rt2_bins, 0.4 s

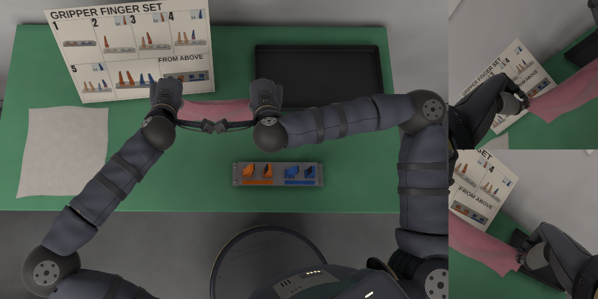R 568 -46 195, 21 -6 -98, 92 -31 22, 0, tips 15 31 124, 17 47 124, 6 45 64, -10 42 57, -22 42 52. L 631 143 194, 21 -6 -98, -93 31 -22, 0, tips 16 -40 125, 17 -55 126, 7 -45 64, -10 -43 57, -22 -41 52. Base. Camera 260 137 1040, 24 -8 -97, -30 -95 0

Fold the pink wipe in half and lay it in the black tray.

0 145 57 128 121 110 132 255 128 128 128 128 128 128 128 128 128 128 128 128 128 128 128 142 58 128 122 111 131 254 128 128 128 128 128 128 128 128 128 128 128 128 128 128 128 128 128 128
